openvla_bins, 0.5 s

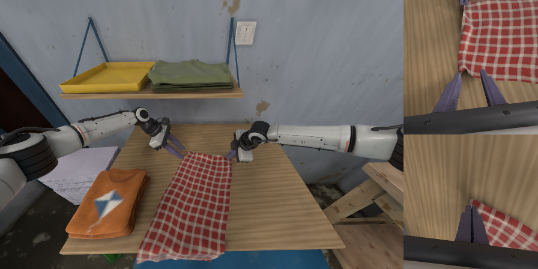R 137 108 669, -20 44 87, 0 89 -45, 2. L -104 88 672, 53 61 59, -4 71 -70, 43. Base. Head 0 40. Camera 1387, 0 -77 -64

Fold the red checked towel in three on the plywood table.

128 128 128 128 128 128 0 144 135 148 124 130 129 85 128 128 128 128 128
